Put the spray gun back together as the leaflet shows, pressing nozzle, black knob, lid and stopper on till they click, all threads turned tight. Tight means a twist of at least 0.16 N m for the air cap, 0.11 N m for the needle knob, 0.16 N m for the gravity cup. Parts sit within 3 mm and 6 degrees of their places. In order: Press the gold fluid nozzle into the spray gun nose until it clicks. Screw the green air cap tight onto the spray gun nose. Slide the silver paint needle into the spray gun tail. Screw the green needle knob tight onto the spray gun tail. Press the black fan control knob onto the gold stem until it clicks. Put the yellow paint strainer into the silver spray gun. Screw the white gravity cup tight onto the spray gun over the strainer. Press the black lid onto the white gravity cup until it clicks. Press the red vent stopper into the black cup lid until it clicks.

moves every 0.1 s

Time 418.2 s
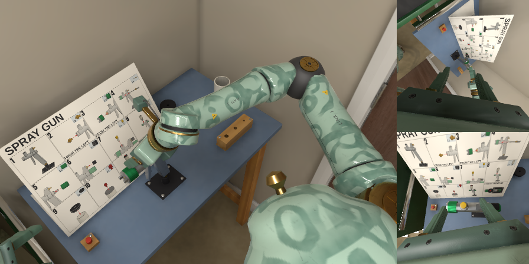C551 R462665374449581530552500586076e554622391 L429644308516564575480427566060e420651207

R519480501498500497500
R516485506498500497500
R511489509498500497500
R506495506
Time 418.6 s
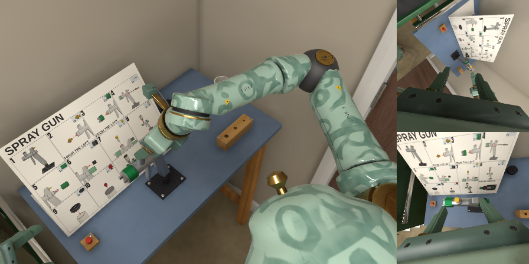C551 R468659376452583528552501586076e560618392 L429644308516564575480427566060e420651207

hold
R501500500
hold
B500499501
B499493507
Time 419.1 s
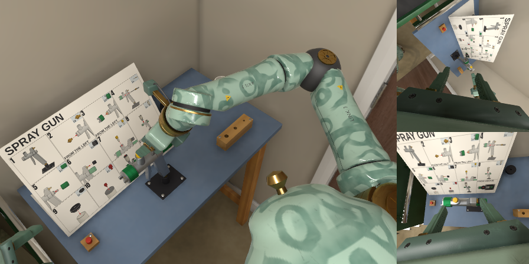C551 R469659376453584528552501586076e560618392 L429644308516564575480427566060e420651207

B498482517
B496469529
B496458538
B495452544
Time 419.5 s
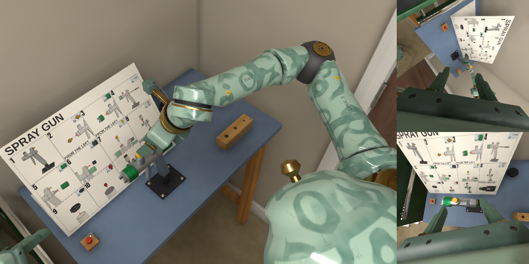C551 R469659377451584524545500589076e559618400 L435644306511564576476427564060e433651205

B495450546
B495453544
B496460538
B497471528
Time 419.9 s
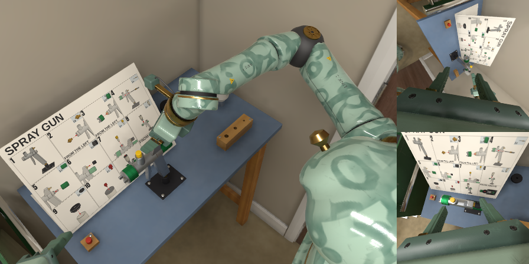C551 R470659380448584518534501594076e556618413 L445644304501564577468427561060e455651204

B498483516
hold
hold
hold
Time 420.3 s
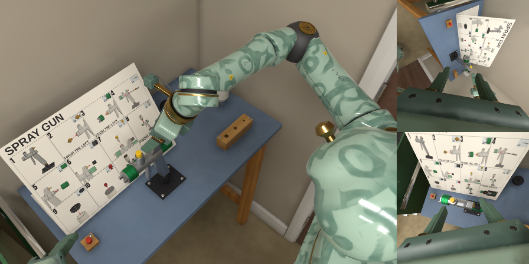C551 R469659380448584516531501595076e555618416 L446644304499564577466427560060e460651204

hold
hold
hold
hold
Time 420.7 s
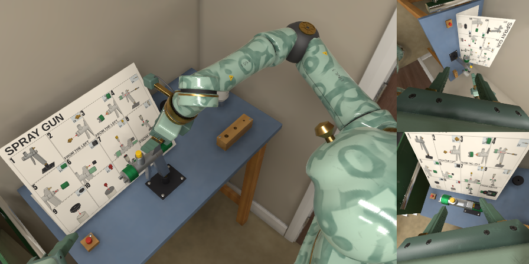C551 R470659380448584517531501595076e555618416 L446644304499564577466427560060e460651204

R501500507
R501501516499501499500
R498502530498502497500
R494501542498502495500
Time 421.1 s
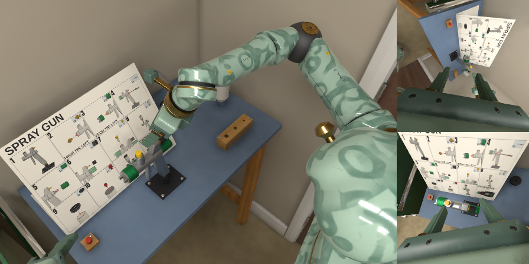C551 R470659384449584516532501595076e557619417 L446644304499564577466427560060e460651204

R492500550498503494500
R493499552497504493500
R497499552497504493500
R503501552497504493500
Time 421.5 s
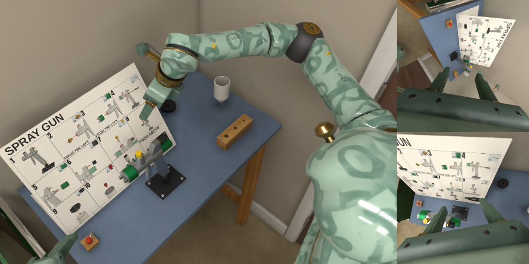C551 R466659408459590514537502593076e558620417 L446644304499564577466427560060e460651204

R511504552497505493500
R517507551497505492500
R523510548497504492500
R528512544497504493500
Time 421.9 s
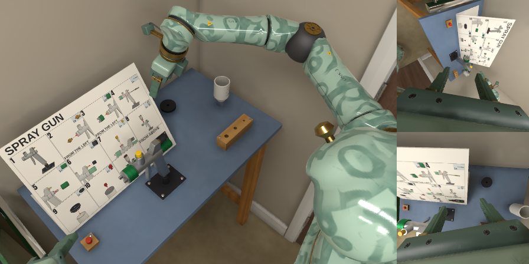C551 R472662429470595511542503590076e560620418 L446644304499564577466427560060e460651204

R532514541497505493500
R534515540497505492500
R536518538497504492500
R537519536497504493500
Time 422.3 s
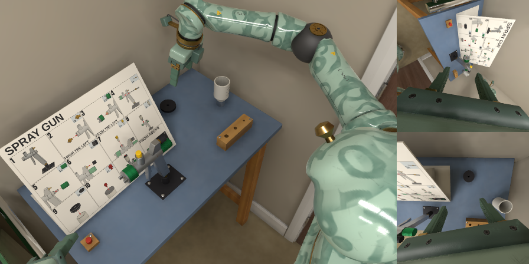C551 R486669446481598508548502588076e565622420 L446644304499564577466427560060e460651204

R539520534497504493500
R539521532497504493500
R539523530497503493500
R539524529497503493500
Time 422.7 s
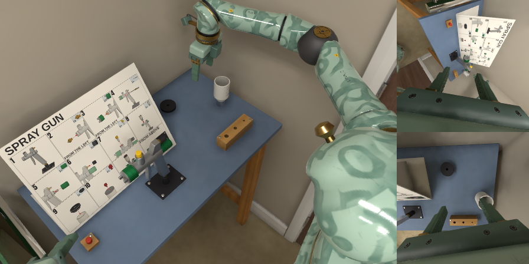C551 R502678460491600503553502585076e570626422 L446644304499564577466427560060e460651204

R537526526498503494500
R532527523498503495500
R522524515499502496500
R512517508499501497500
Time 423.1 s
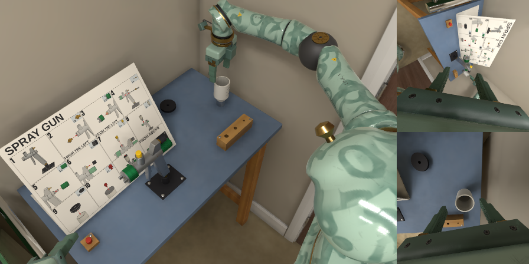C551 R515690469499600500556501583076e571631423 L446644304499564577466427560060e460651204

R505508502
hold
hold
R500499500
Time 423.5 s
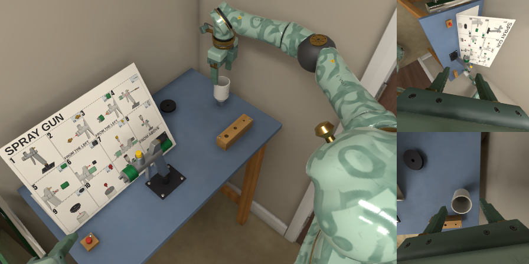C551 R516692470500600500556500583076e570632423 L446644304499564577466427560060e460651204

R500500500
R500503499
R501507498
R502515496
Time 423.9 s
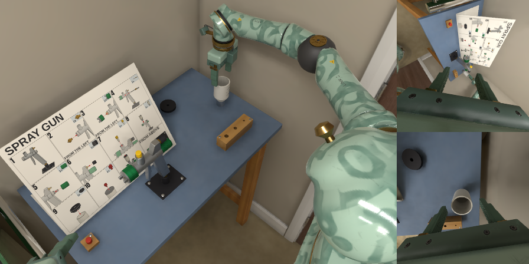C551 R516694470500600500556500583076e571632423 L446644304499564577466427560060e460651204

R502521495
R502523495
R502522497
R501519499
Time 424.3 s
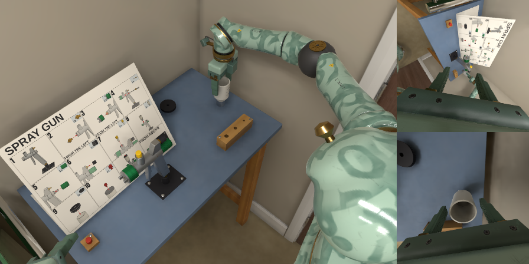C551 R517704468500600500557500582076e572637423 L446644304499564577466427560060e460651204

R500515500
R500509500
R500504500
hold
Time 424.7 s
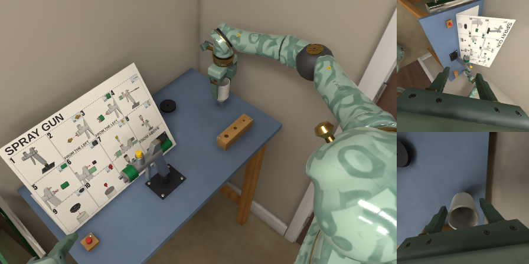C551 R516707468500600500556500583076e571639423 L446644304499564577466427560060e460651204

hold
hold
R501500499500500500473
hold
R502500499
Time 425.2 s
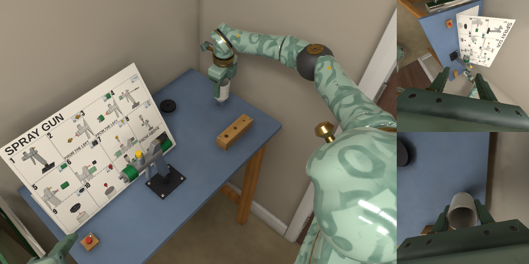C551 R516707468500600500556500583053e571639423 L446644304499564577466427560060e460651204

R501499499
R501495499
R500490500500500500495
R500478499
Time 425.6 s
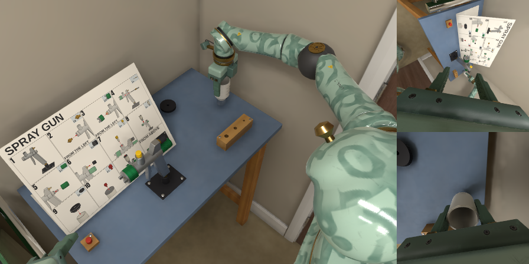C551 R517705468500600500557500583054e572638423 L446644304499564577466427560060e460651204

R498467497
R495457492500499500500
R490452485500496500500
R483453477500488500500
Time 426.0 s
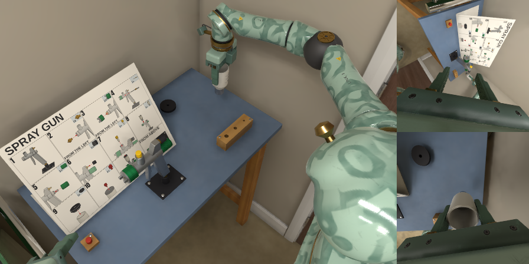C551 R514687464500600500553500585054e574630423 L446644304499564577466427560060e460651204

R477457470500478500500
R472463465499470500500
R470467462499465500500
R468471461499461500500
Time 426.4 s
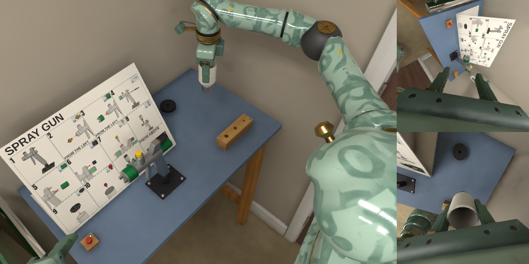C551 R502672449500600500510500599054e570622422 L446645304499564577466427560060e460651204

R467472460500458500500
R467474460500456500500
R466474460500455500500
R466474460499455500500
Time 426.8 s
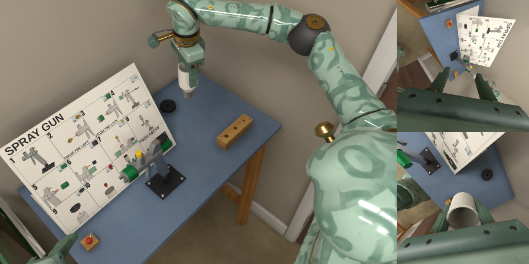C551 R488661432500600500449500586054e560614417 L446644304499564577466427560060e460651204

R466474460499454500500
R467475459500454500500
R467476458500454500500
R469477457500455500500
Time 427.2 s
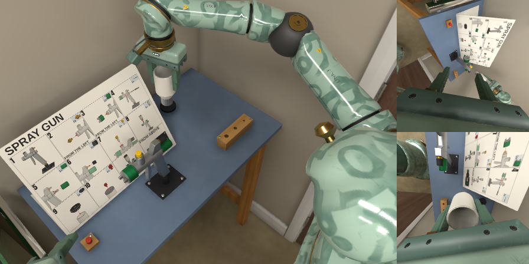C551 R474651414500600500406500535054e547607407 L446644304499564577466427560060e460651204

R470480455500457500500
R472485452500460500500
R474490449500464500500
R478496449500470500500
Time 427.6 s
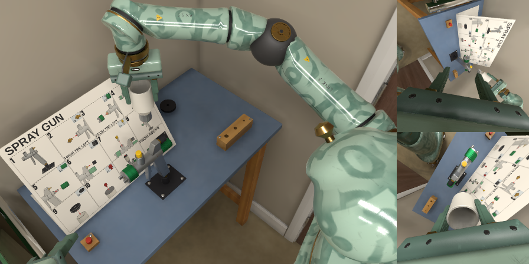C551 R463646394500600500402500480054e535603395 L446644304499564577466427560060e460651204

R482501452499476500500
R488504463499484500500
R493504476499491500500
R497502489
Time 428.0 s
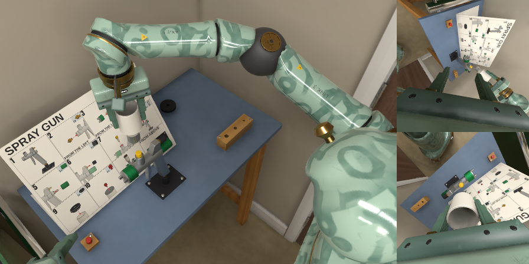C551 R458647380501600500408500460054e529603388 L446644304499564577466427560060e460651204

R499500497500499501500
hold
R501499500
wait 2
R501500499
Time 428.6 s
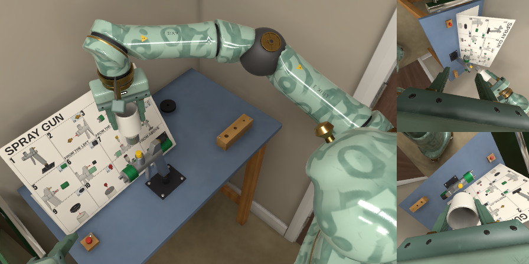C551 R458647380500600500408500460054e529603388 L446644304499564577466427560060e460651204

R502501497
R504503493
R506503489
R507503487
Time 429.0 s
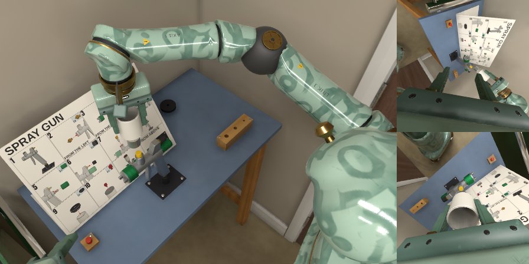C551 R459648377500600500408500460054e530603389 L446644304499564577466427560060e460651204

R507503488
R505505491
R503507494
R502509497
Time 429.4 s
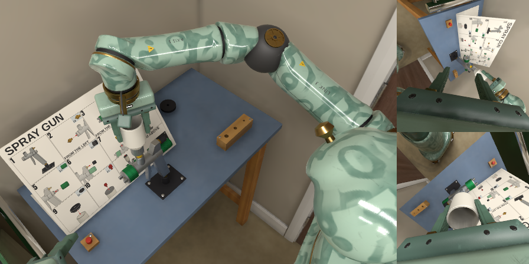C551 R461651373500600500408500460054e531604391 L446644304499564577466427560060e460651204

R501511499
R501510500
R501508500
R500506500
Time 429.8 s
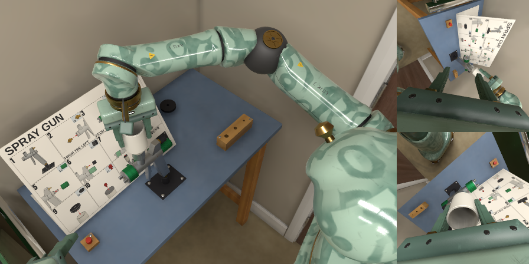C551 R461655373500600500408500460054e531606392 L446644304499564577466427560060e460651204

R500505500
R500507500
R500509500
R500509500499500499500
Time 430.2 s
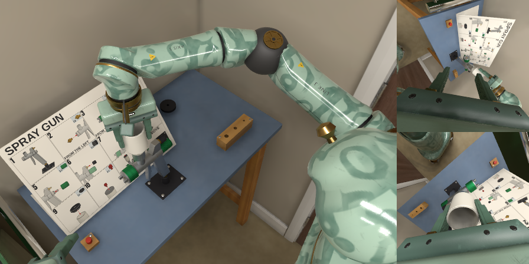C551 R461655373499600501408500460054e531606392 L447644304499564577466427560060e460651204

hold
hold
R500506500
R501503500
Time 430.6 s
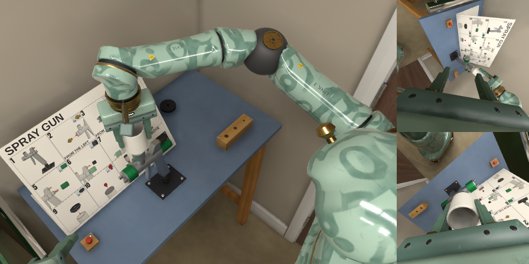C551 R461655373500600501408500460054e531606392 L447644304499564577466427560060e460651204

R501500500
R501496500
R501496499
R501497498
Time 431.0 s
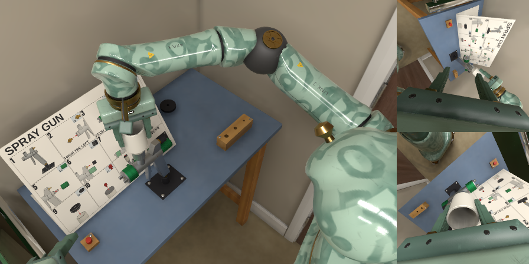C551 R461654373500600500408500460054e531605392 L446644304499564577466427560060e460651204

R501500498
R501501499
R501504500
R501505500
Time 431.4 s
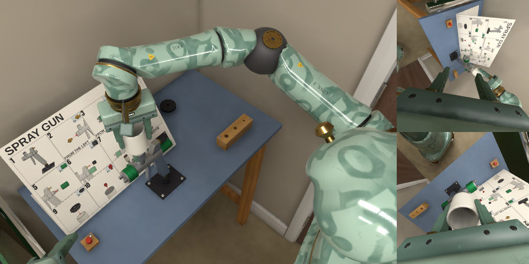C551 R461655373500600500408500460054e531606392 L446644304499564577466427560060e460651204

R500505500500500500504
R500507500
hold
hold
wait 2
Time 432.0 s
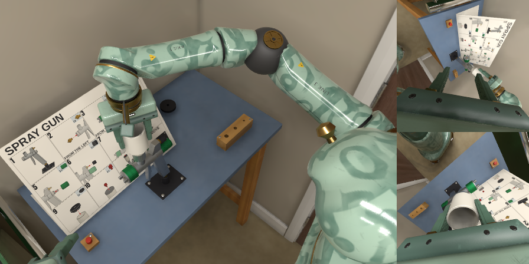C551 R461655373500600501408500460054e531606392 L447644304499564577466427560060e460651204

R500505500
R500502500
R500499501
R500496501
R500496502
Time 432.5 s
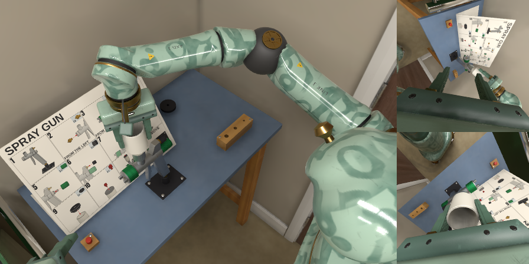C551 R461655373500600500408500460054e531606392 L446645304499564577466427560060e460651204

R500497502
R499500502
R499502501
R500504500
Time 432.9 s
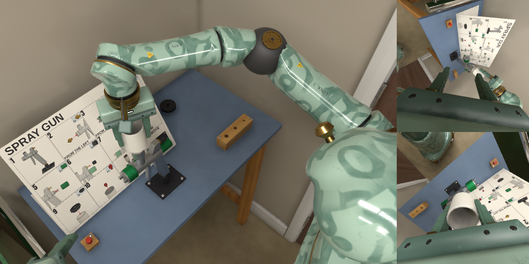C551 R461655374500600500408500460054e531606391 L446644304499564577466427560060e460651204

R501505500
R501505500
R500506500
hold
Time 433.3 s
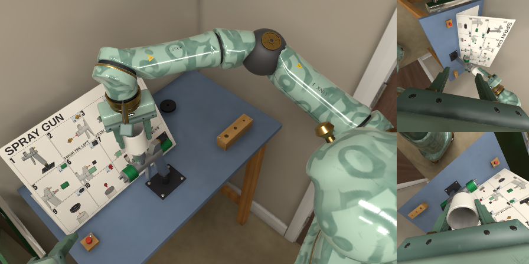C551 R461657374501600500408501460054e531607392 L446644304499564577466427560060e460651204

hold
hold
R500501500500513500500
R500501500500526500500
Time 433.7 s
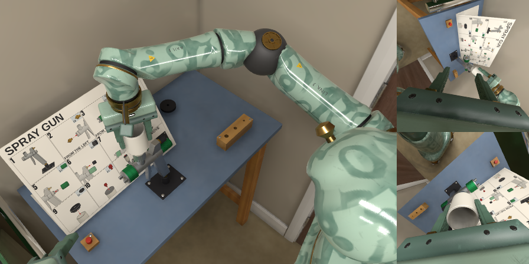C551 R461657374500600500406500466054e531607392 L446644304499564577466427560060e460651204

R499502500500540500500
R499502500500549500500
R499502499501554500500
R499502499501555500500
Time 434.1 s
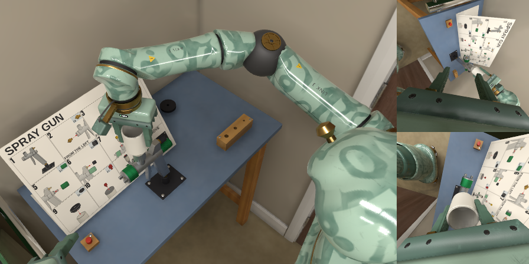C551 R461657374500600500402500521054e531608393 L447644304499564577466427560060e460651204

R499502500501556501500
R499502500501556500500
R499502500501555500500
R499502500501555500500
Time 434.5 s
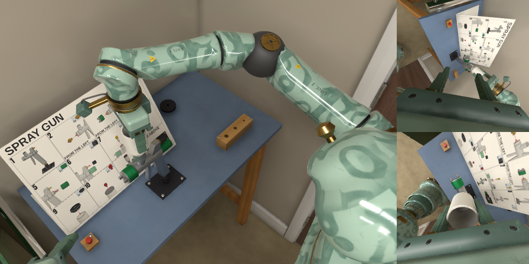C551 R461657374500600499455501589054e530609393 L447644304499564577466427560060e460651204

R499502500501556500500e498508502 Le500500500
R499502500501556500500
R499502500501555500500
R499502500501555500500
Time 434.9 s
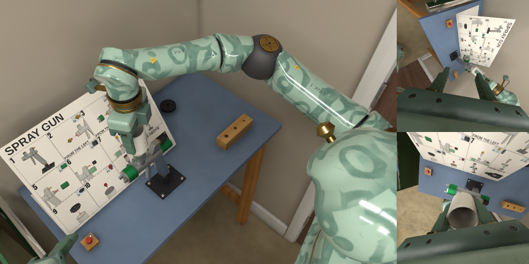C551 R461657374500600499532501595054e530612394 L447644304499564577466427560060e460651204

R499502500501556500500
R499502500501556500500
R499502500501555500500
R499502500501555500500
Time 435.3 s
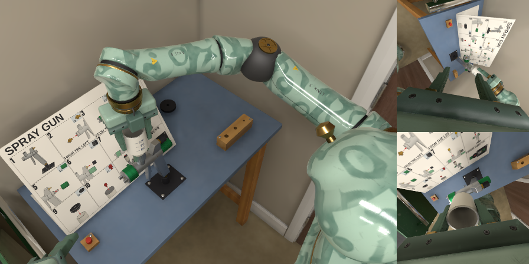C551 R461657374500600499590501544054e530614395 L447644304499564577466427560060e460651204

R499502500501555500500
R499502500501556499500
R499502500501556499500e496511499
R500502500501555499500
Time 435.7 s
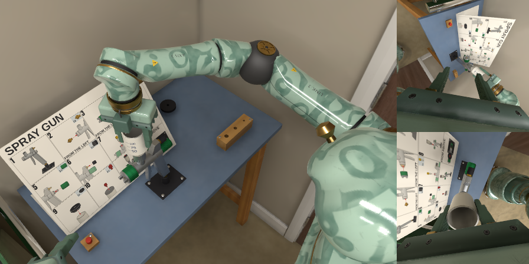C551 R461657374499600500594500466054e529617395 L447644304499564577466427560060e460651204

R500502500501555500500
R500502499501556500500
R500502499500556500500
R500502499500554500500
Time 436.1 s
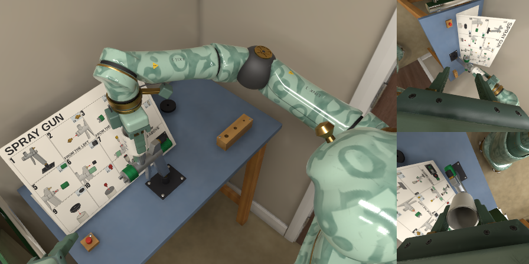C551 R461657374500600500542500409054e528620395 L446644304499564577466427560060e460651204

R500502499500545500500
R500502499500534500500
R500499499500520500500
R500496499
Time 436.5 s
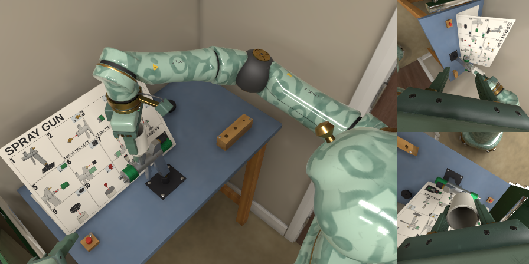C551 R461657374500600500493500400054e528622395 L446644304499564577466427560060e460651204

R500495499
hold
hold
R500495499500500500523
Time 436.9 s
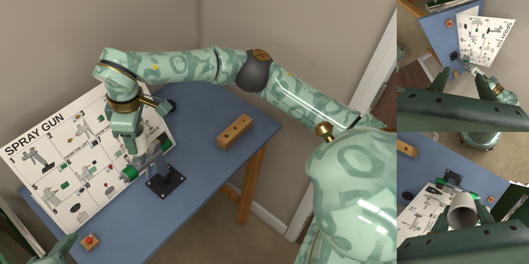C551 R461657374500600500492500400055e528622395 L446644304499564577466427560060e460651204

hold
R500497499
hold
R501501500500494500500
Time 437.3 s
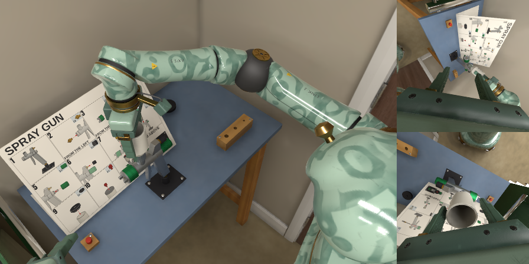C551 R461656374500600500493500400076e527621395 L446644304499564577466427560060e460651204

R501501500500482500500
R501501500500468500500
R500501500500456500500
R501501500500449499500
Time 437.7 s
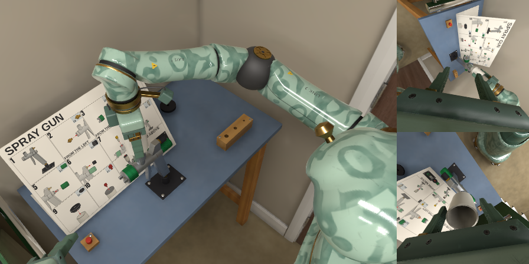C551 R461657374500600500542500409077e528619395 L446644304499564577466427560060e460651204

R501500500500446499500
R500500500500446500500
R500500500500446500500
R501499500500446500500
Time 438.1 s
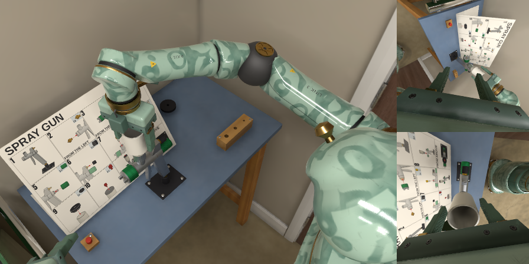C551 R461657374500600500594500466077e529616394 L446644304499564577466427560060e460651204

R501499500500445500500
R500499500500446500500
R500499500500446500500
R500499500500446500500
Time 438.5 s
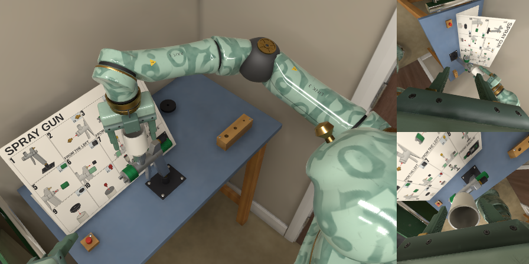C551 R461657374500600500590500543077e529613394 L446644304499564577466427560060e460651204

R501499500500446499500
R501500500499446499500
R501500500499446500500e501499501
R501499500500446500500
